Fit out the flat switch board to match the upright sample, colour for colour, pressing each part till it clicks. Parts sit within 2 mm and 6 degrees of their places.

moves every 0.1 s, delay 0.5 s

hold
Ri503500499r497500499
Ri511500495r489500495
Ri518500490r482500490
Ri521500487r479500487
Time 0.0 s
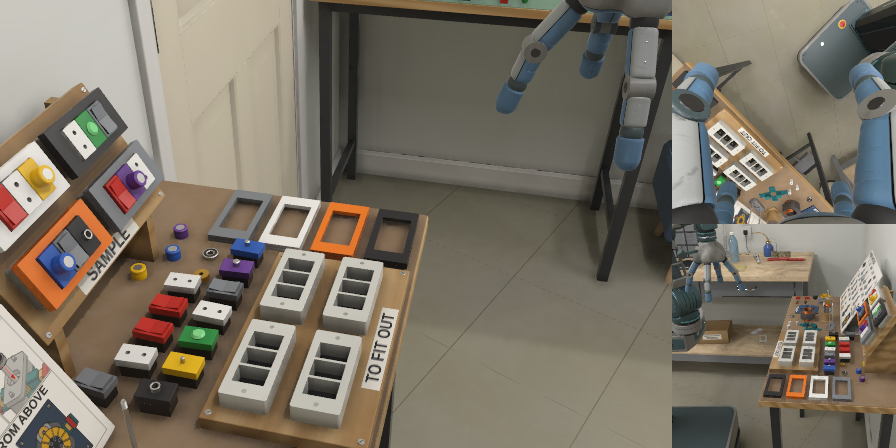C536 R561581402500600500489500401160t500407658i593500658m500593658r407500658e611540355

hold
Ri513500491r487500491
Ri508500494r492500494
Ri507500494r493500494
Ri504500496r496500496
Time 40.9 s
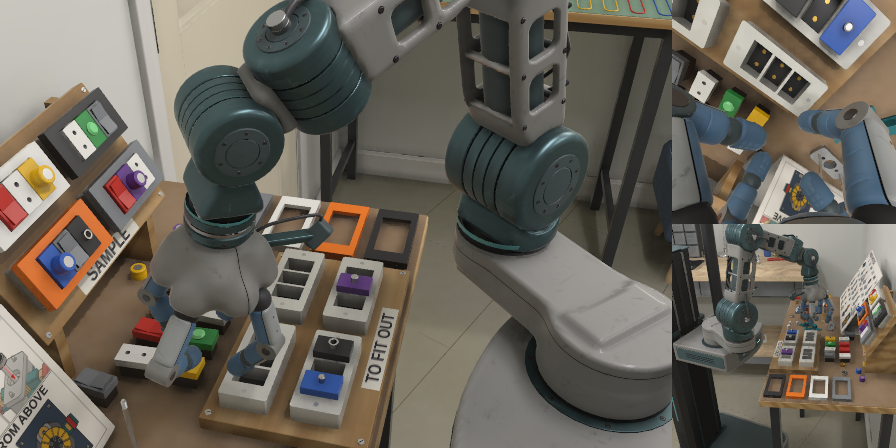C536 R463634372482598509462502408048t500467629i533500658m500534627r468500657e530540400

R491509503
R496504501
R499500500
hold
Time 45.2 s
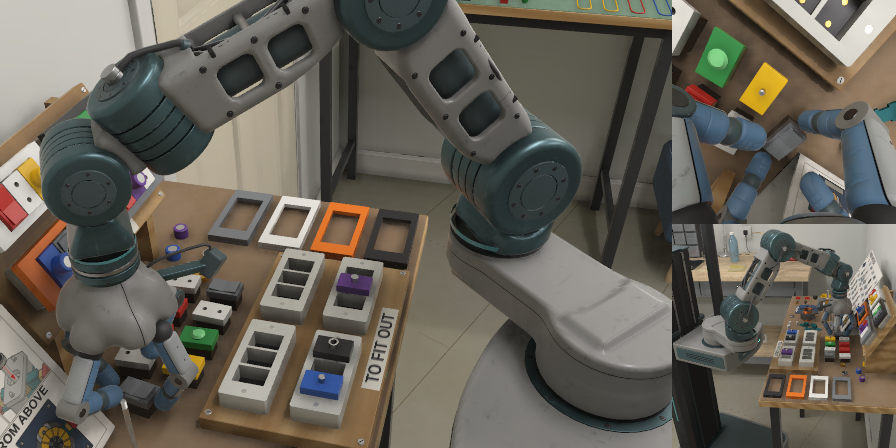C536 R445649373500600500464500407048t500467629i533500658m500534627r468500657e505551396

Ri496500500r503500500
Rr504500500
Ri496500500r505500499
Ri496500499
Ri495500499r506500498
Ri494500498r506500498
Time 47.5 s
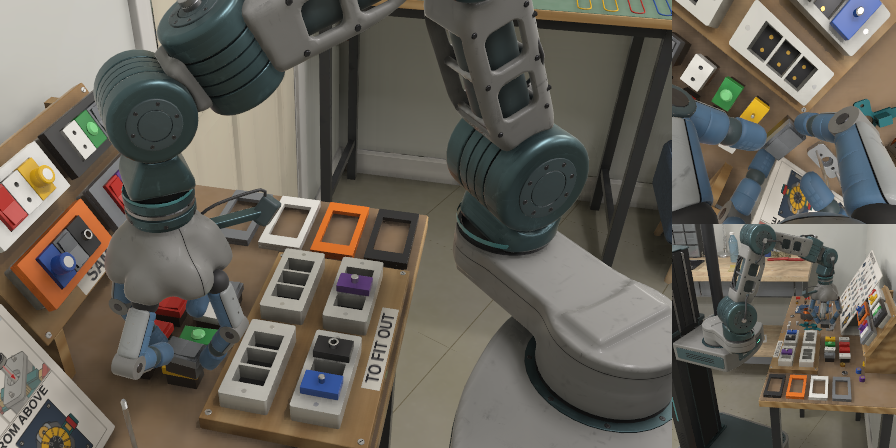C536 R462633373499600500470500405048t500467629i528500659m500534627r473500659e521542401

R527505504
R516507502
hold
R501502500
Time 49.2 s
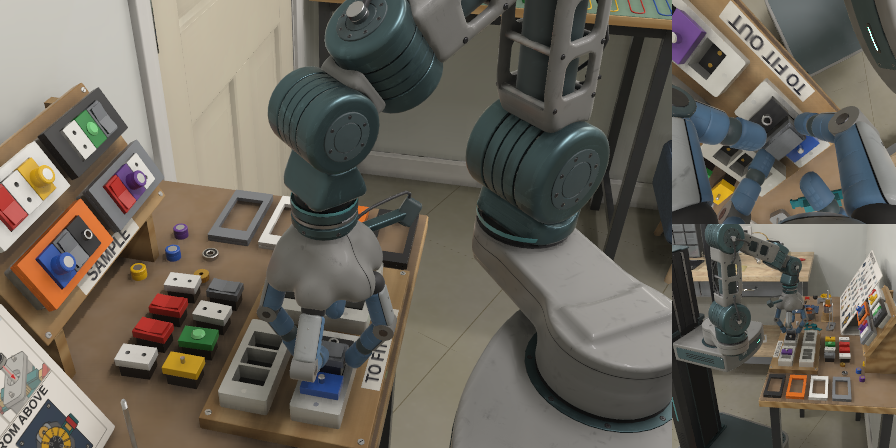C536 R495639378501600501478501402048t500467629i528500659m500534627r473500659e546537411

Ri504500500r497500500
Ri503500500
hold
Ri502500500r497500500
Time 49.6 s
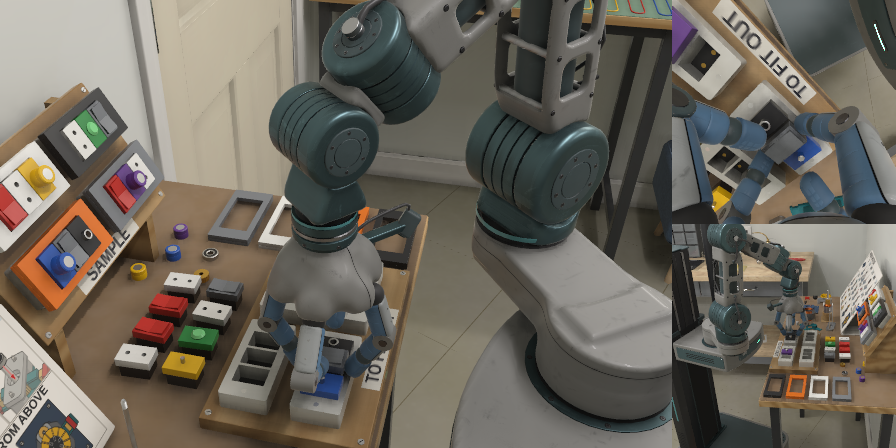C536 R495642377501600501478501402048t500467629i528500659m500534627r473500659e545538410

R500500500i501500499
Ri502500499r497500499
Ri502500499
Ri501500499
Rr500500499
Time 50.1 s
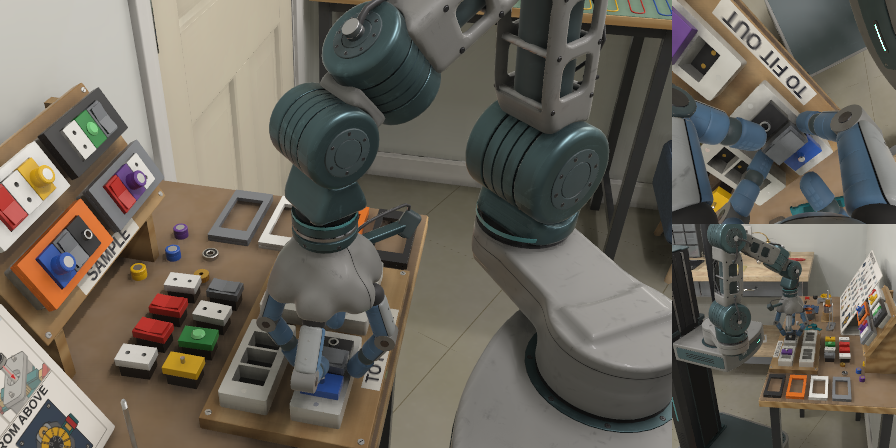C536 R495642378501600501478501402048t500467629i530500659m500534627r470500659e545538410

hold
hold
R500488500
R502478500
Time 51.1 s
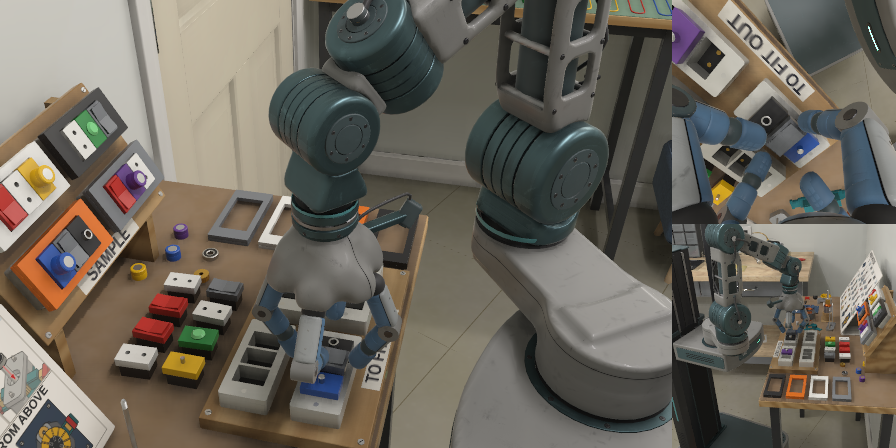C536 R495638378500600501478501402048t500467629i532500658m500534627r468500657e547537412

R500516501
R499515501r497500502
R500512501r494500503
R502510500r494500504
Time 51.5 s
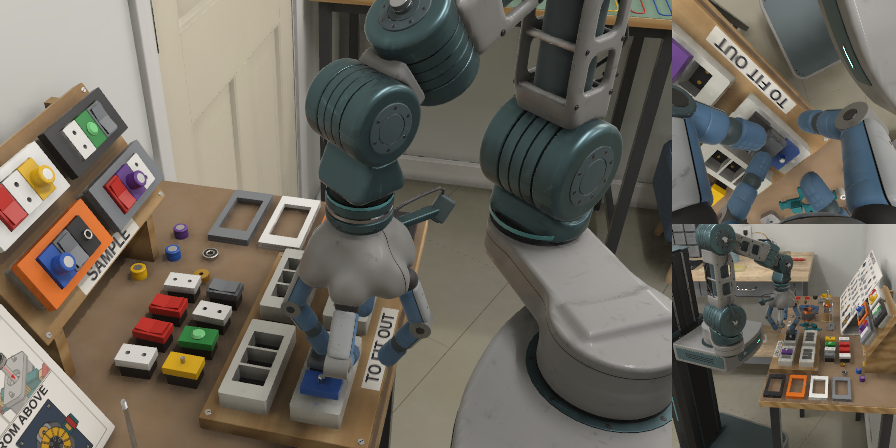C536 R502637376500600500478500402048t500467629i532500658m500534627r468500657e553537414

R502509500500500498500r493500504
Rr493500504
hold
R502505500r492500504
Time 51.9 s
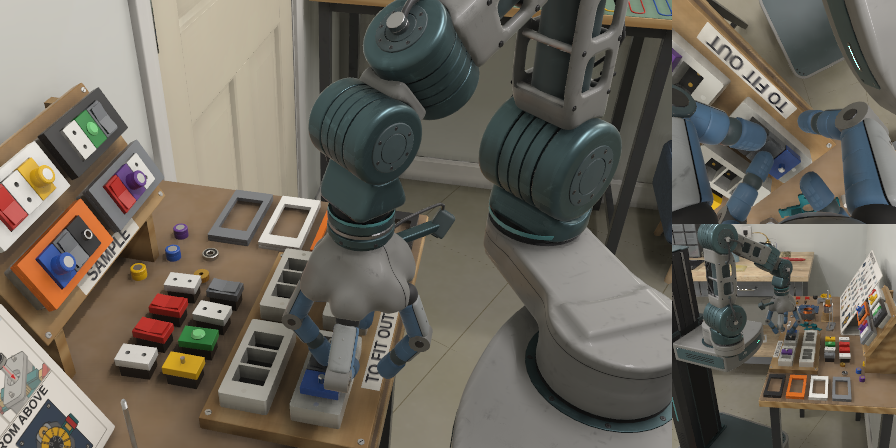C536 R502641376499600500478500403048t500467629i532500658m500534627r472500655e551537413

R502498500
R499493503r492500504
R494491507r492500504
R486493515499500497500r497500502
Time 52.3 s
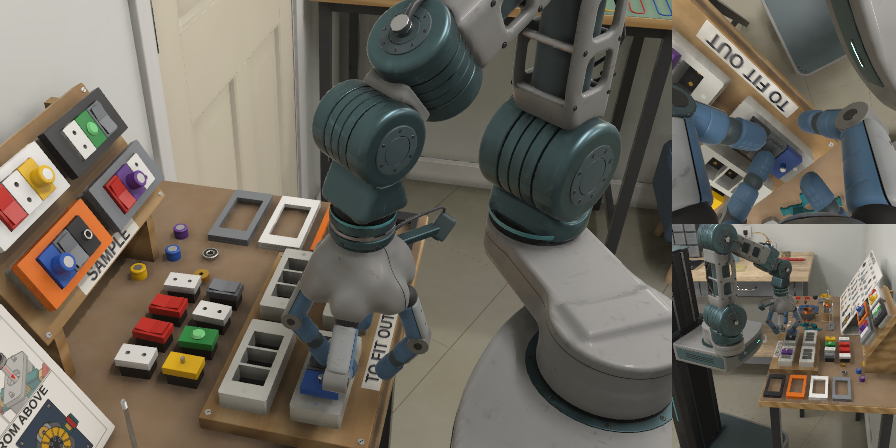C536 R502641376497600500477500403048t500467629i532500658m500534627r472500654e552537413

R475498526499500494500r502500500
R466503535498500491500r504500499
R462505539498500490500r504500498
R461505540498500491500
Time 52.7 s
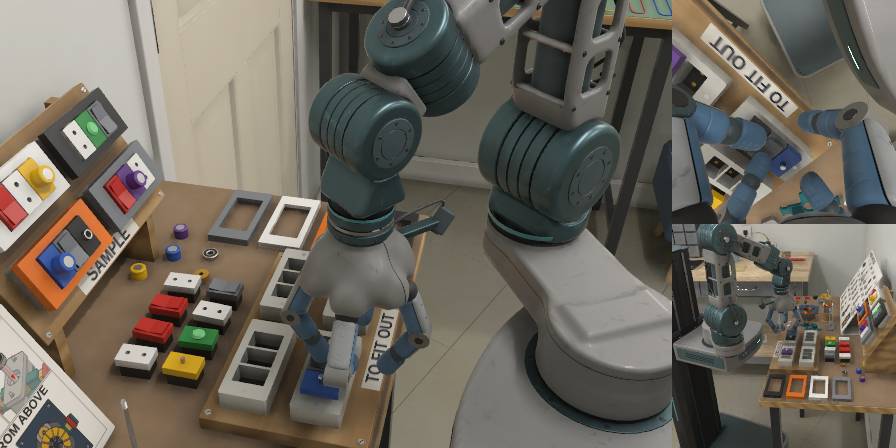C536 R502639377499600500478500403048t500467629i532500658m500534627r465500658e552538414

R462506540498500491500
R464506538499500491500
R468505533499500493500
R475504525500500496500
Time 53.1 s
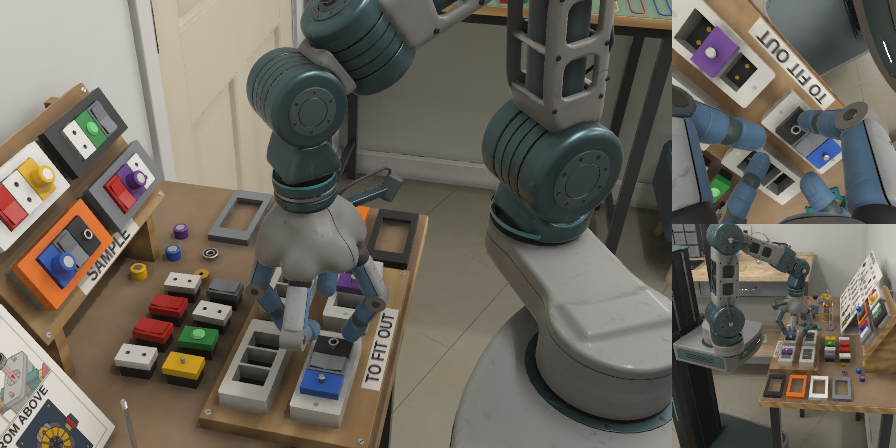C536 R491639388509600498478500403048t500467629i532500658m500534627r466500659e546538412

R483503517
R491501510
R496500504
R499500501500500500500
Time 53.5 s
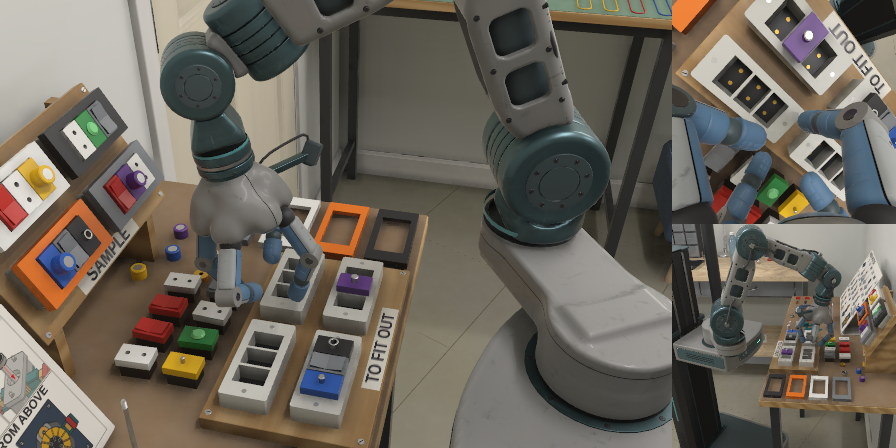C536 R476641404523597494478500402048t500467629i532500658m500534627r468500657e527543413

hold
hold
R500504499
R500507499
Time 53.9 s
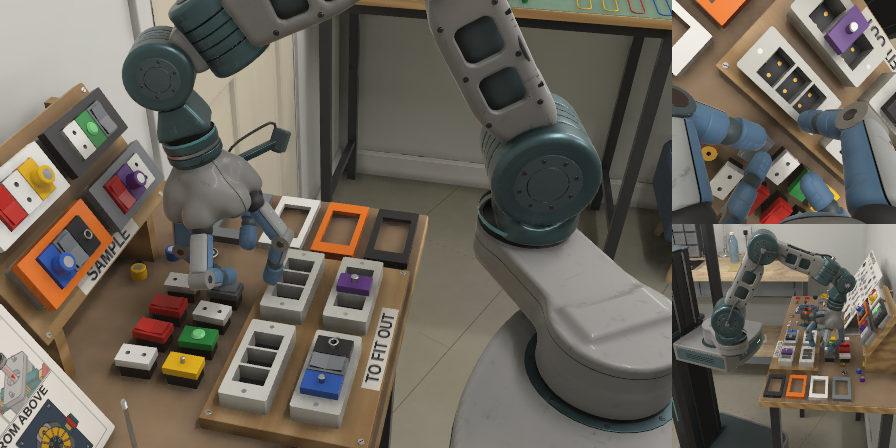C536 R470642411525597494478500403048t500467629i532500658m500534627r468500657e518546415

R500507499
R500505501
R501503505r499500501
R502503510r497500502
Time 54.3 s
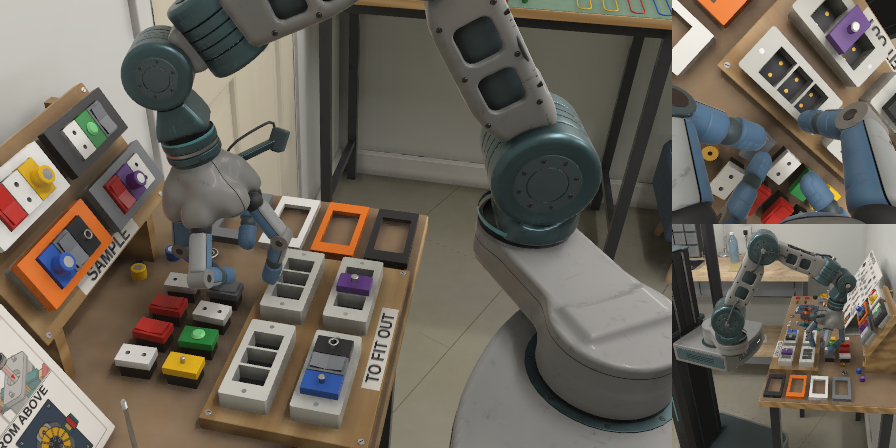C536 R469642411525597494478500402048t500467629i532500658m500534627r468500657e517547415

R502502516r494500503
R502502519r491500504
R501502517r488500504
R501501513r485500504
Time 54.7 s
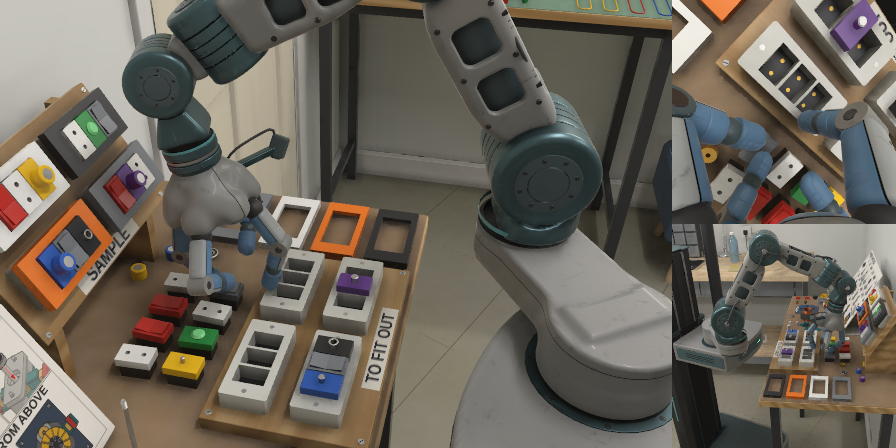C536 R469644411525597494478500402048t500467629i532500658m500534627r469500656e517547415

R501497508r483500504
R500492504r482500503
R497493502501501502500r485500502
R494498502502501505500r499500499
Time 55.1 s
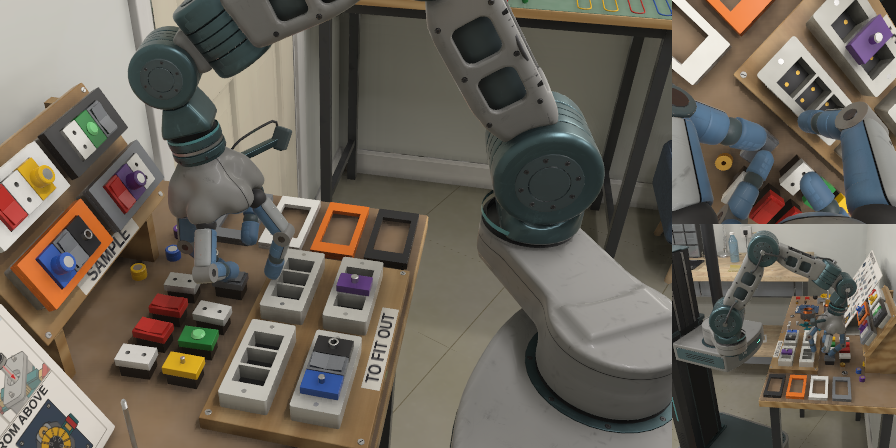C536 R470644417525597494478500402048t500467629i532500658m500534627r471500657e517547417

R492501503502500509500r510500498
R491501504503500512500r513500498
R491501504503500512500r511500498
R491500503503500511500
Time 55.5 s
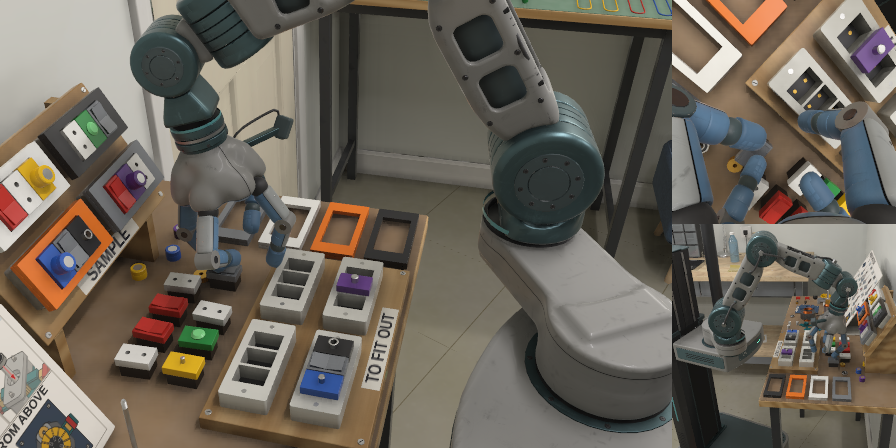C536 R470642420524597494478500402048t500467629i532500658m500534627r456500660e518547418

R492501503502500509500
R494501502501500506500
R497500502501500503500
hold
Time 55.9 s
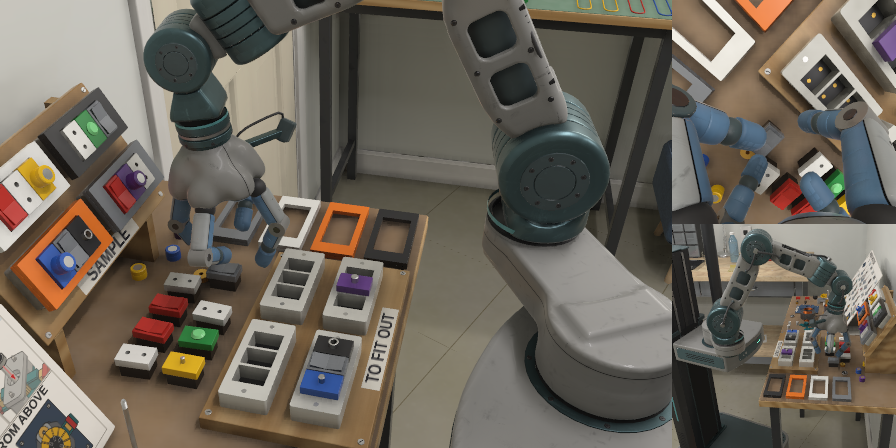C536 R466642421511599498477500403048t500467629i532500658m500534627r463500659e522546418

R500500500
hold
hold
hold
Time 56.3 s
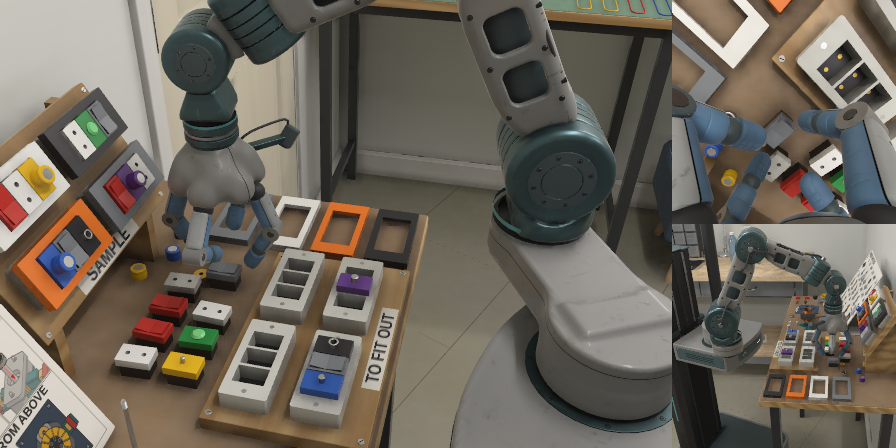C536 R463642422501600500477500403048t500467629i532500658m500534627r467500658e526544418

R499503501
R497507503
R497510503
R498511501e497508503
R499511500e497506502
R500510500
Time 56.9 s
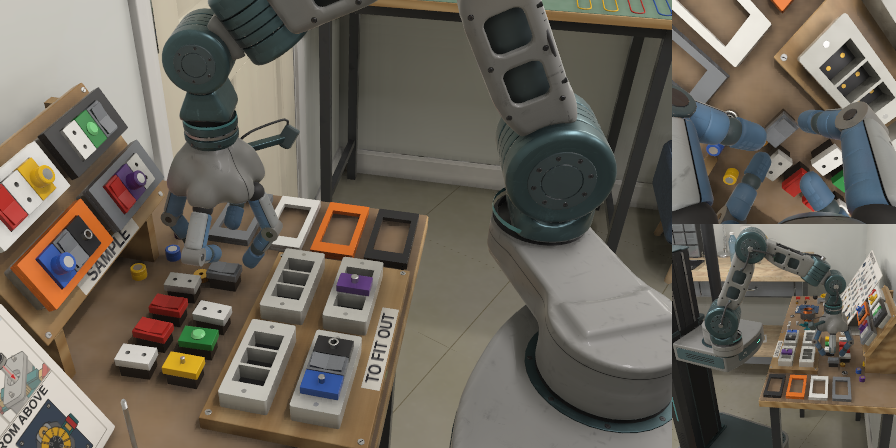C536 R462642422500600500477500403048t500467629i532500658m500534627r467500658e526544418

R499507500
hold
hold
hold
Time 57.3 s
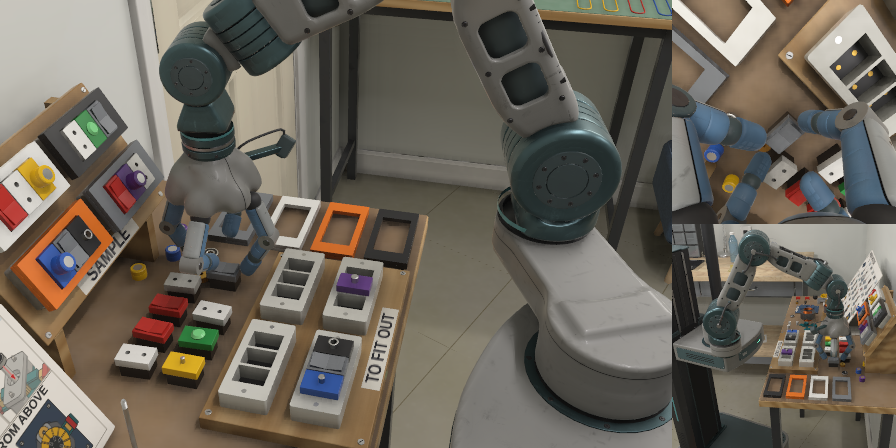C536 R461647423500600500477501403048t500467629i532500658m500534627r467500658e524546418

hold
Ri497500501r503500501
hold
hold
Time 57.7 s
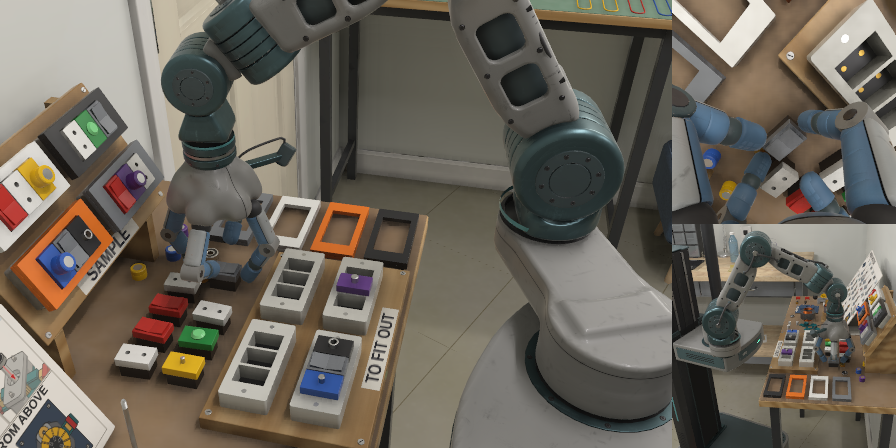C536 R461649423500600500477500403048t500467629i532500658m500534627r467500658e523547419

Ri497500500r503500501
Ri496500500r503500500
Rr504500500
Ri496500500r505500499
Ri495500499r505500499
Ri494500498r506500498
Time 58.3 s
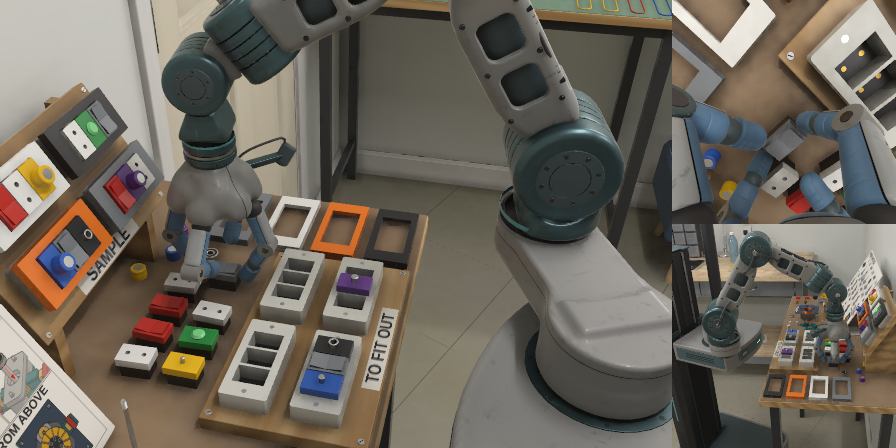C536 R461649423500600500477500403048t500467629i529500659m500534627r470500659e523547419

Ri493500498r507500498
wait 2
R503491499
R505482498
R508478498
R511480498
R517480498
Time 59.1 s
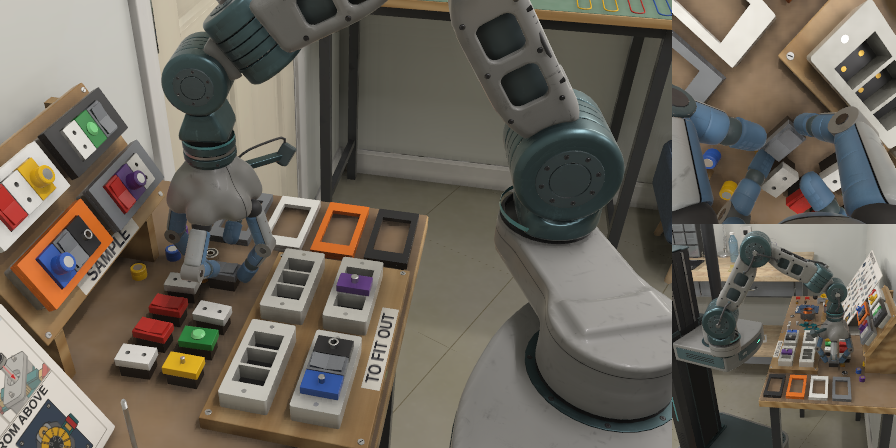C536 R461649423500600500477500403048t500467629i527500659m500534627r472500659e523547419

R523480497
R527485498
R528492499
R528497499
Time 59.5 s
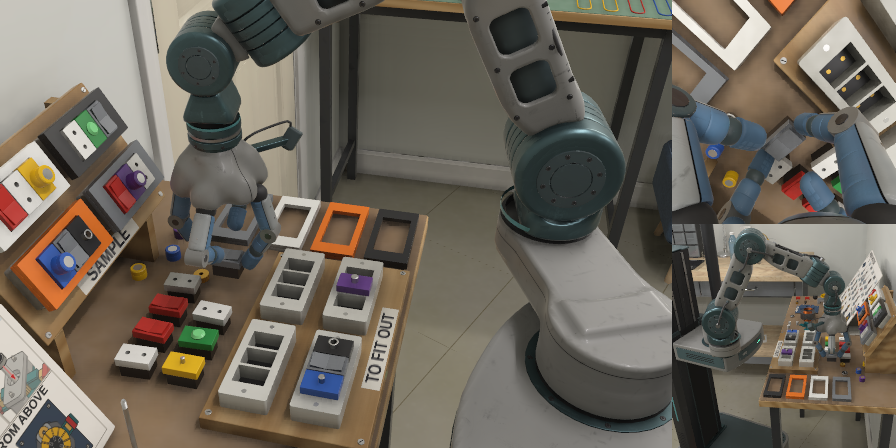C536 R464642423500600501477500403048t500467629i527500659m500534627r472500659e527545418

R527499499
R523501499
R518503500
R510502500
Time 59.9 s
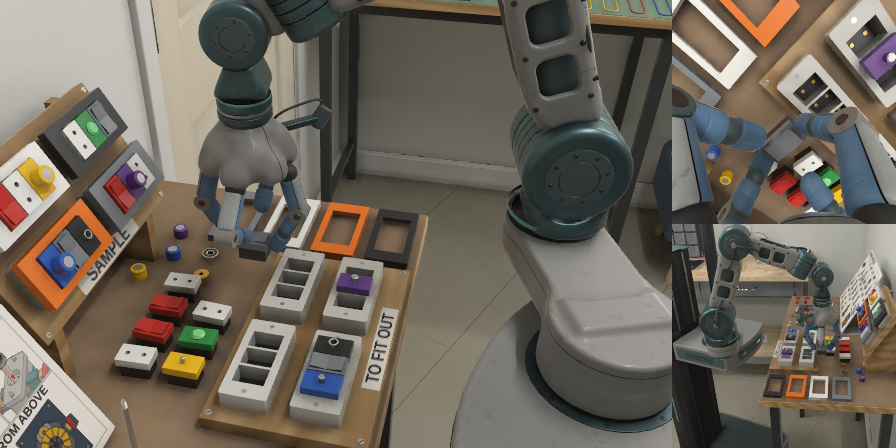C536 R473635422499600501477501403048t500467629i527500659m500534627r472500659e538541418

hold
hold
R499500500
hold
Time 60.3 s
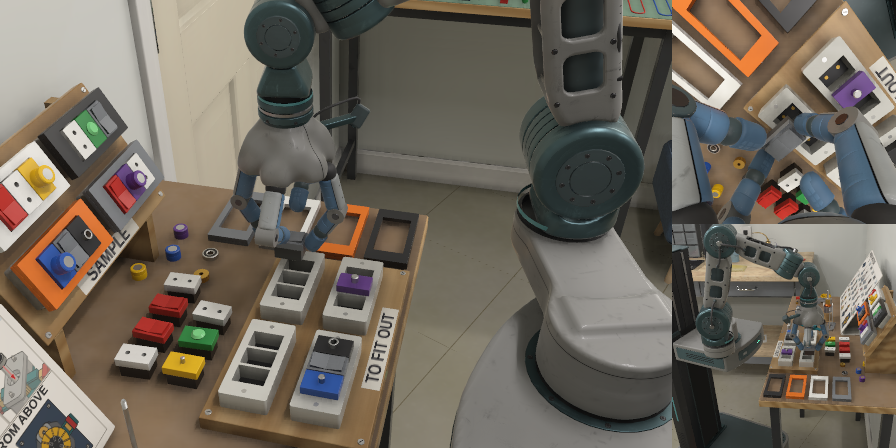C536 R484635421499600501477500403048t500467629i527500659m500534627r472500659e548539418

R500502500
R500506500499501501500
R500509500
R500510500
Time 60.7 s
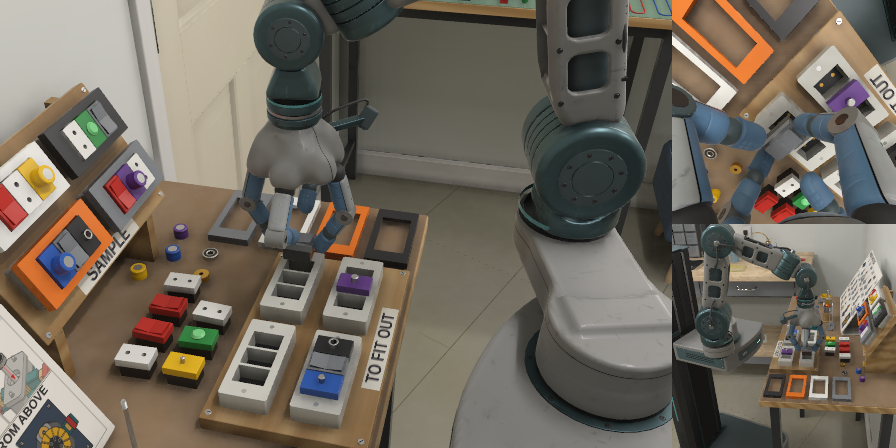C536 R486635421500600500477500403048t500467629i527500659m500534627r472500659e550539418

R500511500
R500511500
R500509500
hold
R500503500
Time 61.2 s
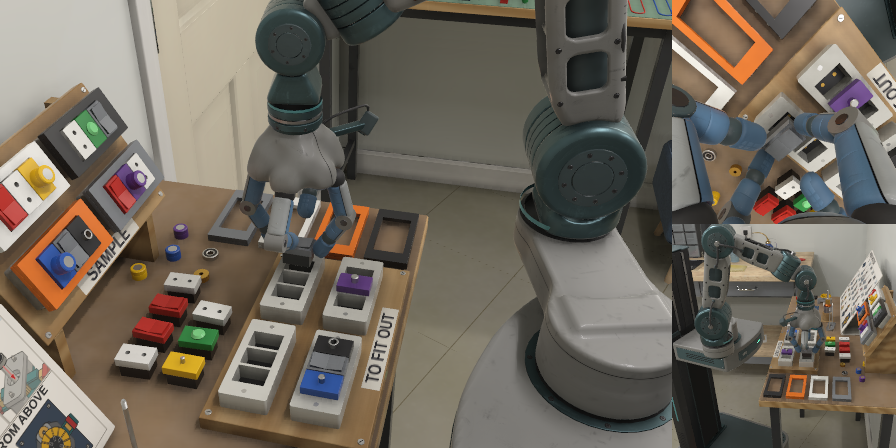C536 R485638421499600500477499403048t500467629i527500659m500534627r472500659e550539418

hold
hold
Ri503500500r497500500
hold
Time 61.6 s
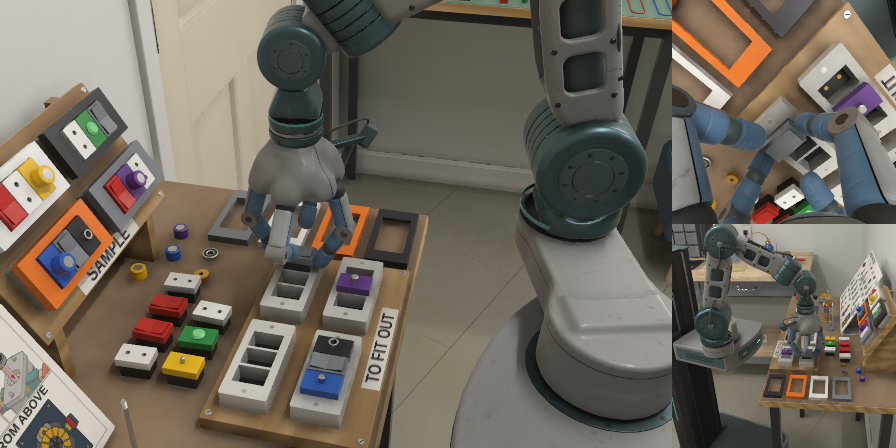C536 R485642421499600500477499403048t500467629i527500659m500534627r473500659e548539418

hold
Ri503500500r497500500
Rr497500499
Ri503500499
Ri503500499
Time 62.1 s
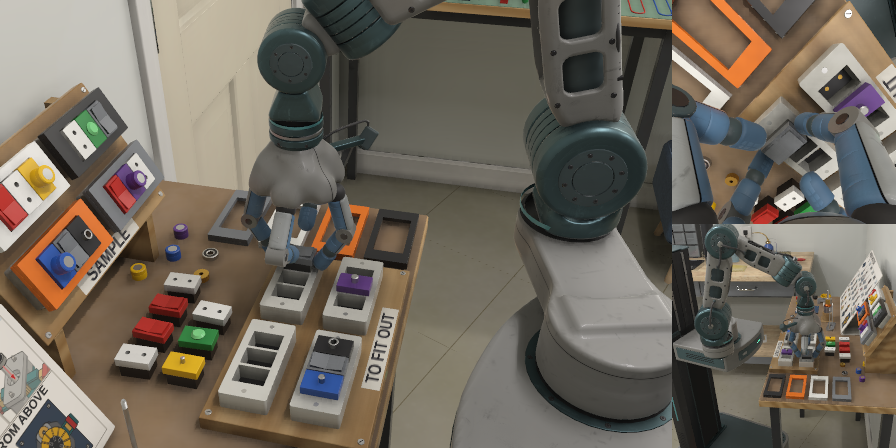C536 R485642421499600500477499403048t500467629i529500659m500534627r471500659e548539418

hold
Ri500500499
hold
hold
R500488500
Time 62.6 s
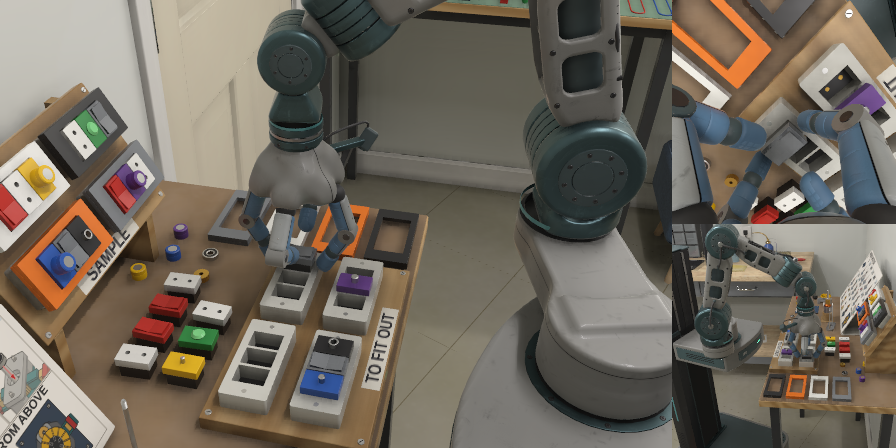C536 R485642421499600500477499403048t500467629i532500659m500534627r468500658e547539418

R498479500
R488483502
R478494505500499499500
R478502505
R486505503
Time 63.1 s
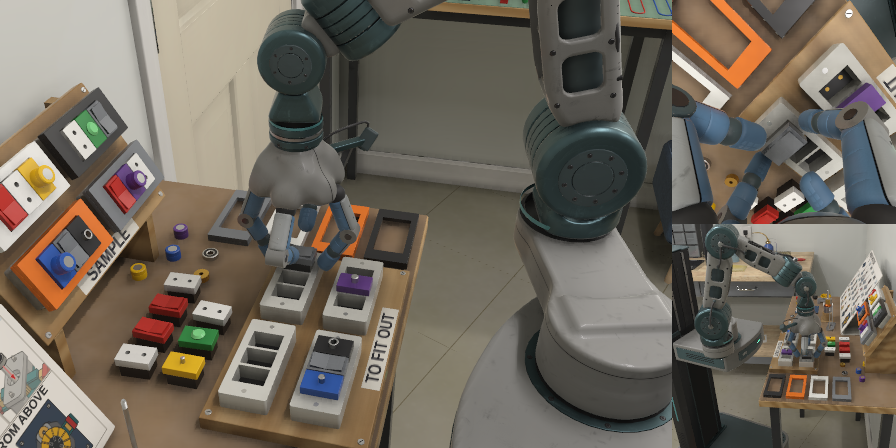C536 R486642421499600500477499403048t500467629i533500658m500534627r467500658e547539418

R495509501501500500500
R499513501
R500516500
R501516500
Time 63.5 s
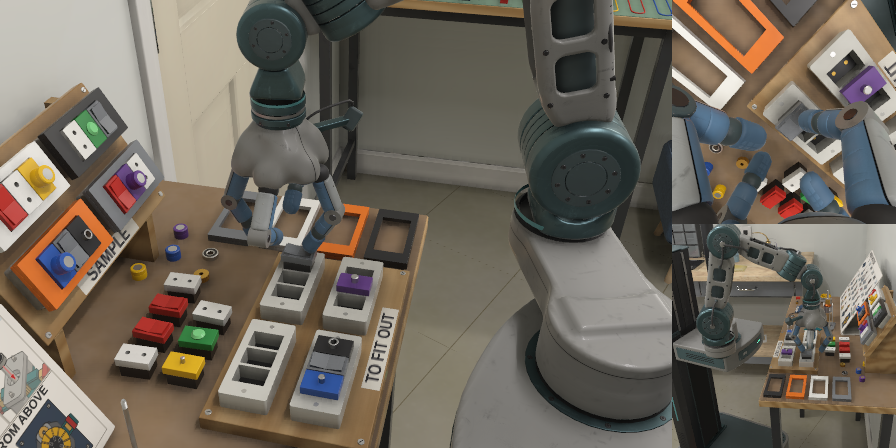C536 R479636423500600499477499403048t500467629i533500658m500534627r467500658e546539418

R501512500i504500502
Ri505500503
Ri504500503
hold
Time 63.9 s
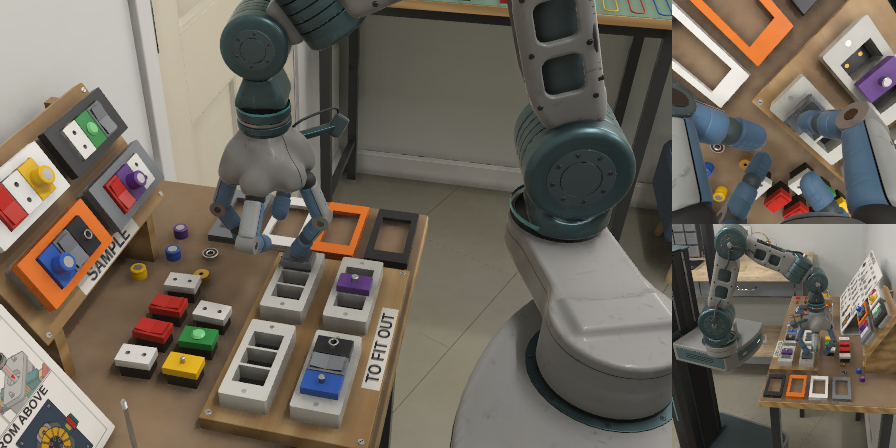C536 R477639423501600500477500403048t500467629i531500656m500534627r467500658e541540418

Ri503500503
R499505501i502500503
R499498501i501500503
R498492500
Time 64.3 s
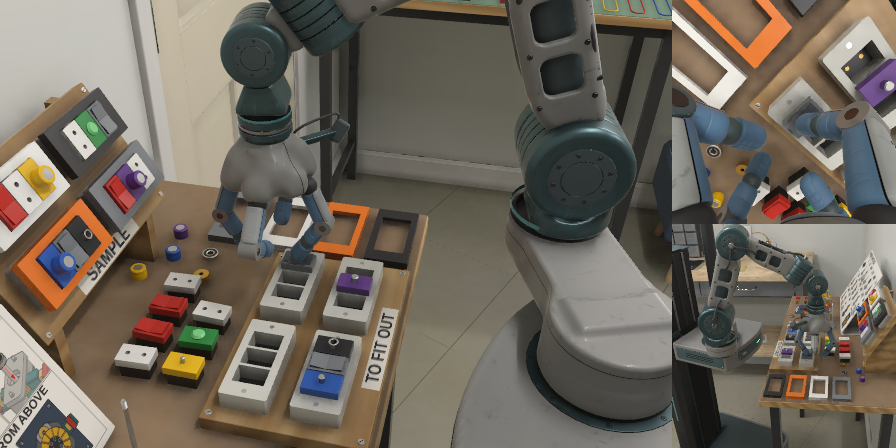C536 R478641423502600500478500403048t500467629i529500655m500534627r467500658e539541418

R496488499i503500503
R486492495i503500502
R471503490i502500500
R462512486
R461514486
R468513489
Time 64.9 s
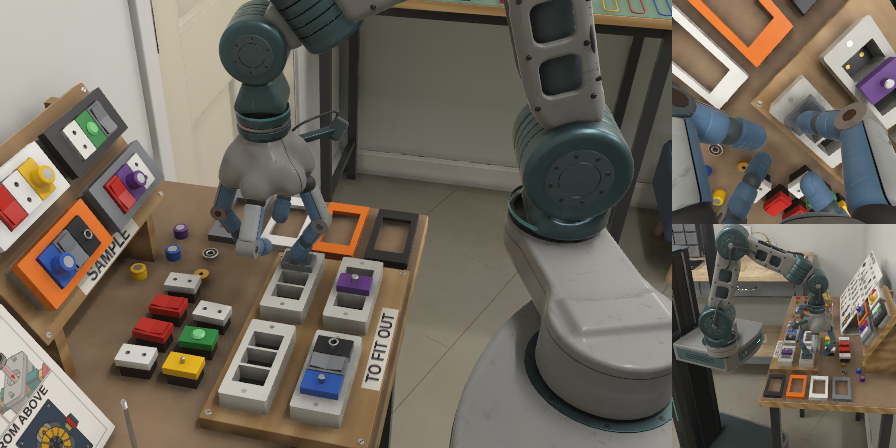C536 R477640423501600500477500403048t500467629i531500658m500534627r467500658e540541418

R477510492e479510497
R487505495e490508499
R495502498
hold
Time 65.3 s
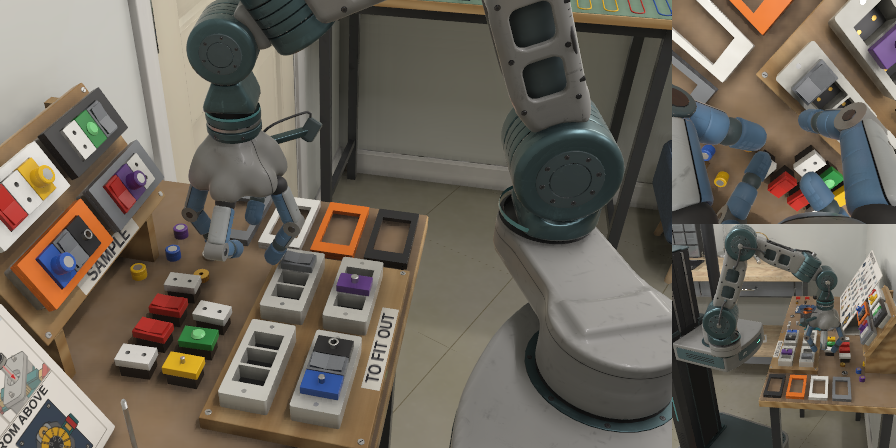C536 R467640419500600500477500403048t500467629i533500658m500534627r467500658e531542417

R500500500
hold
hold
hold
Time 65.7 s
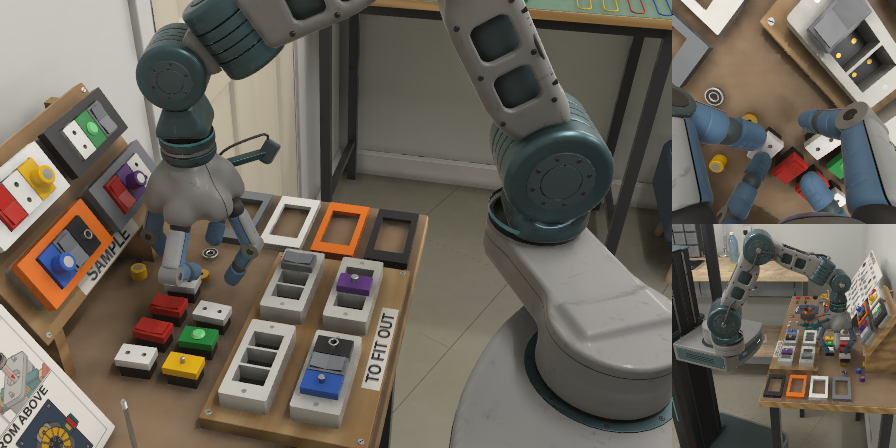C536 R457644416501600500477500403048t500467629i533500658m500534627r467500658e521546415

R501504500
R501507500
R501507500
R502504500
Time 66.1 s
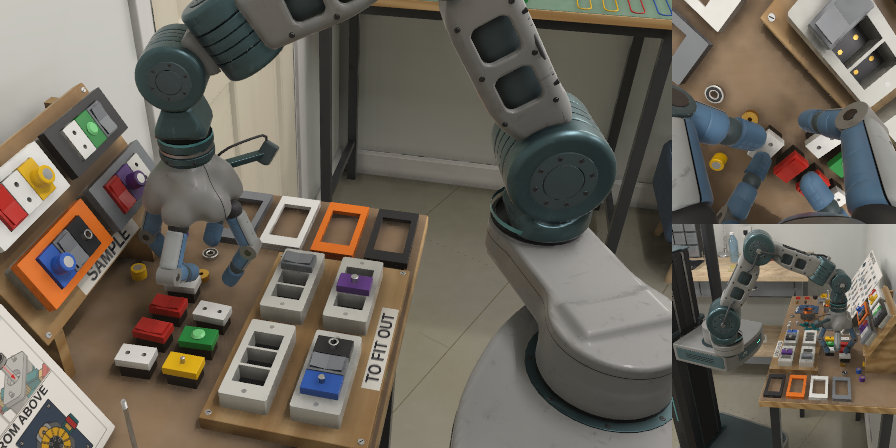C536 R457644416500600500477500403048t500467629i533500658m500534627r467500658e521547415

R508503498r499500500
R515503496
R519503496r502500499
R518502496r504500499
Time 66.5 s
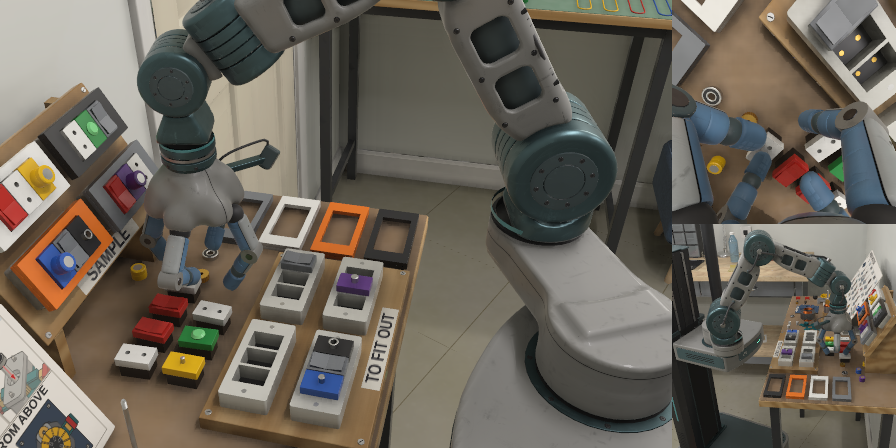C536 R457646416500600500477500403048t500467629i533500658m500534627r468500658e521547415

R511498498r507500499
R504493499r508500499
R491493502500498499500r503500500
R482496504500496499500r498500501
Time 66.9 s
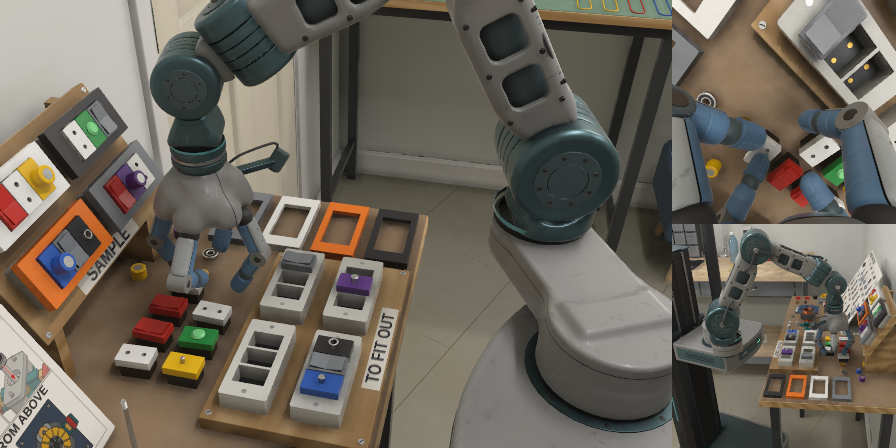C536 R460646415499600501477500403048t500467629i533500658m500534627r465500658e523546415

R479499505500496499500r496500501
R482499504500497500500
R489499503r498500500
hold
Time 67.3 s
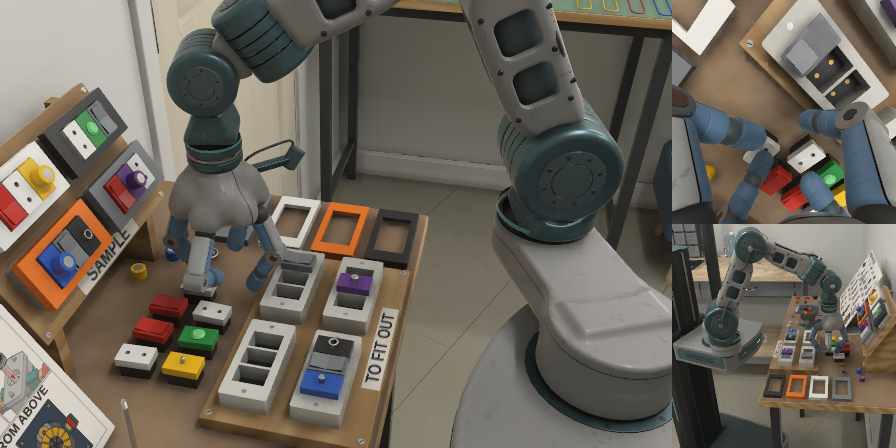C536 R464644414499600500478500403048t500467629i533500658m500534627r471500657e527544415

Rr499500500
hold
hold
R498503500
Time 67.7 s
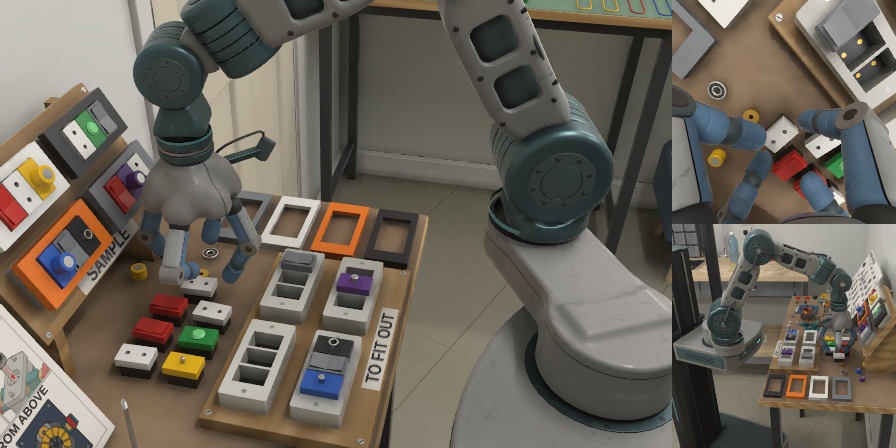C536 R456643416500600500483500402048t500467629i533500658m500534627r468500658e521546415

R497507500
R497509501
R499510501
R500509500
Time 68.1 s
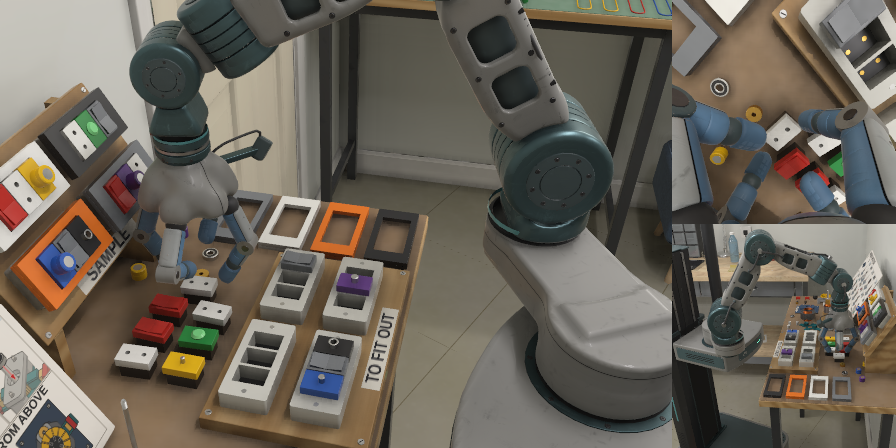C536 R455643416500600500483500402048t500467629i533500658m500534627r468500657e520547415

R500508500
R500505500
hold
hold
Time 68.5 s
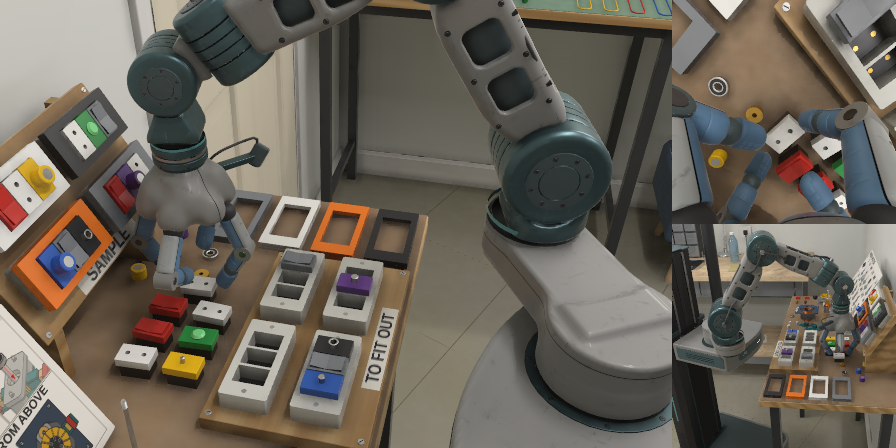C536 R454646416500600500483500402048t500467629i533500658m500534627r468500657e519547415

hold
Ri497500501r503500501
hold
hold
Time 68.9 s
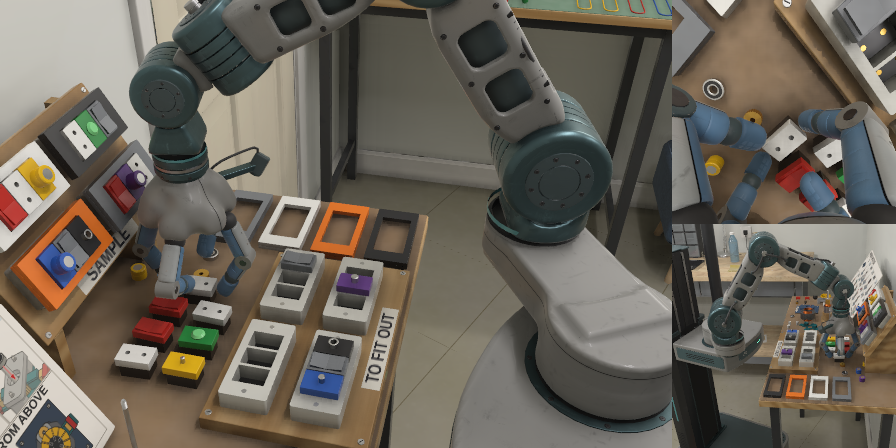C536 R454649416500600500483500402048t500467629i533500658m500534627r468500657e517548415

Ri496500500r503500501
Ri496500499r503500500
Ri495500499r504500500
Ri495500499r505500499
hold
Rr506500498
Ri495500499r507500498
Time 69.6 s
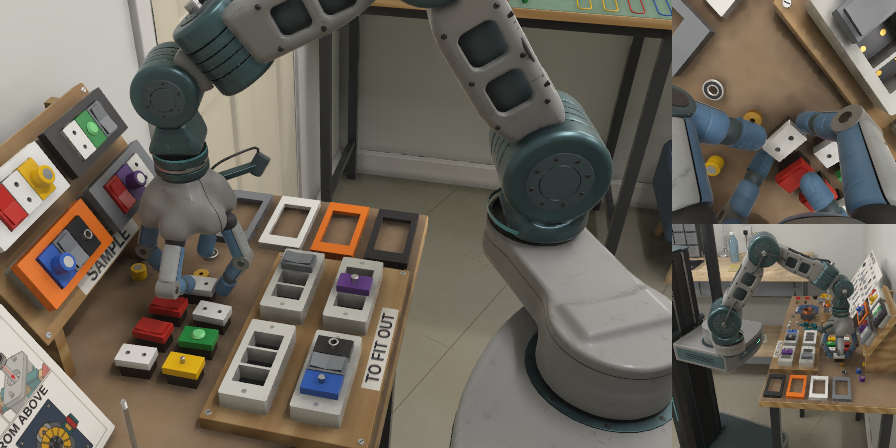C536 R454649416500600500483500402048t500467629i529500659m500534627r471500659e517548415

Ri494500498
hold
hold
R502492499
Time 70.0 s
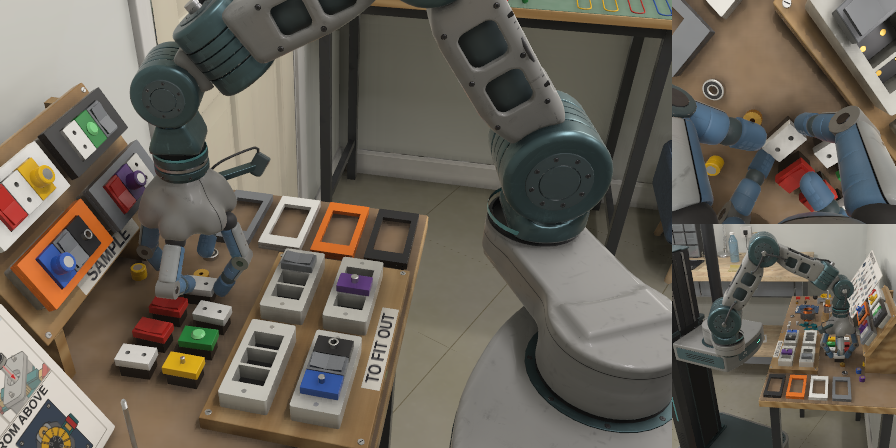C536 R454649416500600500483500402048t500467629i528500659m500534627r472500659e517548415

R504484499
R507480498
R510480498500501500500
R514480497
